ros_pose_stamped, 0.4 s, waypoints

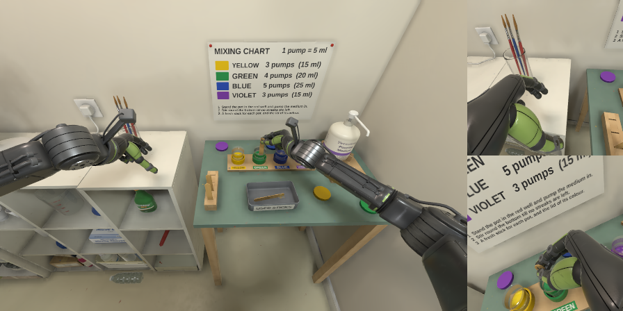R 672 -116 123, 42 74 -52, 86 -50 -2, 0, tips 15 41 124, 23 52 126, 7 54 125, -10 43 56, -22 42 51. L 499 246 195, 24 -40 -89, -86 -51 0, 80, tips 15 1 124, 24 -94 125, 6 -94 125, -10 -40 66, -21 -39 60. Base. Head 0 43. Camera 105 1 577, 73 0 -68, 0 -100 0
right_pose: {position: {x: 0.6725, y: -0.1162, z: 0.1225}, orientation: {x: -0.760, y: -0.429, z: -0.419, w: 0.253}}
right_gripper: {position: 0.0000}
right_thumb: {thumb_x: 0.0148, thumb_y: 0.0412, thumb_z: 0.1239}
right_index: {index_x: 0.0233, index_y: 0.0522, index_z: 0.1257}
right_middle: {middle_x: 0.0070, middle_y: 0.0537, middle_z: 0.1246}
right_ring: {ring_x: -0.0103, ring_y: 0.0428, ring_z: 0.0557}
right_little: {little_x: -0.0219, little_y: 0.0418, little_z: 0.0510}
left_pose: {position: {x: 0.4986, y: 0.2463, z: 0.1948}, orientation: {x: 0.843, y: -0.481, z: 0.208, w: 0.119}}
left_gripper: {position: 0.0795}
left_thumb: {thumb_x: 0.0150, thumb_y: 0.0005, thumb_z: 0.1244}
left_index: {index_x: 0.0242, index_y: -0.0939, index_z: 0.1251}
left_middle: {middle_x: 0.0064, middle_y: -0.0942, middle_z: 0.1255}
left_ring: {ring_x: -0.0100, ring_y: -0.0402, ring_z: 0.0660}
left_little: {little_x: -0.0213, little_y: -0.0389, little_z: 0.0596}
base: {forward: 0.0000, left: 0.0000, turn_left: 0.000}
head: {pan: 0.001, tilt: 0.750}

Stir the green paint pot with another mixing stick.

right_pose: {position: {x: 0.6955, y: -0.1218, z: 0.1213}, orientation: {x: -0.760, y: -0.429, z: -0.418, w: 0.254}}
right_thumb: {thumb_x: 0.0169, thumb_y: 0.0534, thumb_z: 0.1198}
right_index: {index_x: 0.0216, index_y: 0.0437, index_z: 0.1223}
right_middle: {middle_x: 0.0056, middle_y: 0.0471, middle_z: 0.1210}
right_ring: {ring_x: -0.0104, ring_y: 0.0430, ring_z: 0.0553}
right_little: {little_x: -0.0214, little_y: 0.0413, little_z: 0.0514}
left_pose: {position: {x: 0.5000, y: 0.2463, z: 0.1938}, orientation: {x: 0.843, y: -0.481, z: 0.208, w: 0.120}}
left_gripper: {position: 0.0797}
left_thumb: {thumb_x: 0.0151, thumb_y: 0.0010, thumb_z: 0.1243}
left_index: {index_x: 0.0242, index_y: -0.0940, index_z: 0.1251}
left_middle: {middle_x: 0.0064, middle_y: -0.0943, middle_z: 0.1255}
left_ring: {ring_x: -0.0100, ring_y: -0.0403, ring_z: 0.0658}
left_little: {little_x: -0.0209, little_y: -0.0389, little_z: 0.0591}
base: {forward: 0.0000, left: 0.0001, turn_left: 0.000}
